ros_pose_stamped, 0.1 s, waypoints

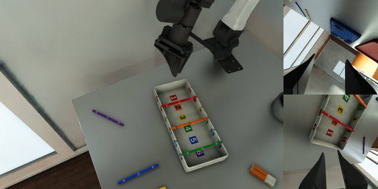R 304 -205 89, 39 15 -91, 71 58 40, 33. L 271 333 139, 89 -19 -40, 2 92 -40, 75. Camera 528 177 584, -15 -55 -82, -95 31 -4
right_pose: {position: {x: 0.3037, y: -0.2046, z: 0.0893}, orientation: {x: 0.429, y: 0.877, z: 0.158, w: 0.145}}
right_gripper: {position: 0.0327}
left_pose: {position: {x: 0.2706, y: 0.3330, z: 0.1394}, orientation: {x: -0.101, y: 0.832, z: -0.179, w: 0.515}}
left_gripper: {position: 0.0750}

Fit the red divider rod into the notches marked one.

right_pose: {position: {x: 0.3067, y: -0.1810, z: 0.0838}, orientation: {x: 0.273, y: 0.937, z: 0.089, w: 0.199}}
right_gripper: {position: 0.0265}
